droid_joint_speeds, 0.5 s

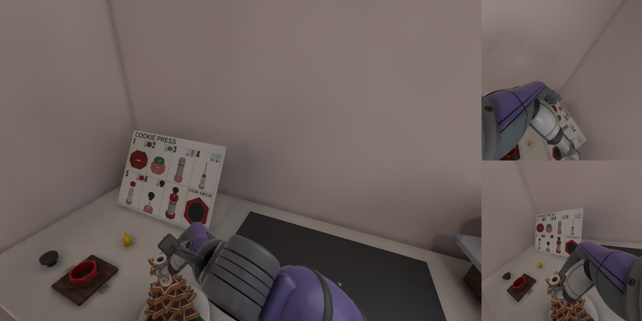R joints 56 17 -45 128 9 -85 94, 483 57 200, 25 69 -68, 94 -34 0, 15, tips 16 24 125, 15 65 126, 6 45 64, -10 43 57. L joints 106 57 -17 113 73 -92 100, 483 240 594, 52 -76 -40, -83 -56 0, 96, tips 15 12 123, 21 -106 124, 4 -106 125, -13 -107 122. Torso joints 451. Base. Camera 168 -18 548, 88 -18 -44, -20 -98 0

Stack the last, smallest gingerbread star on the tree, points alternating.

[-0.07, 0.04, -0.01, -0.04, -0.02, 0.12, -0.02, 1.00, 0.000, 0.000, 0.000, 0.000, 0.000, 0.000, 0.000, 0.000, 0.000, 0.000, 0.000, 0.000, 0.00, 0.00, 0.00, 0.00, 0.00, 0.00, 0.00, 0.00, 0.000, 0.000, 0.000, 0.000, 0.000, 0.000, 0.000, 0.000, 0.000, 0.000, 0.000, 0.000, 0.000, 0.000, 0.000, 0.000]
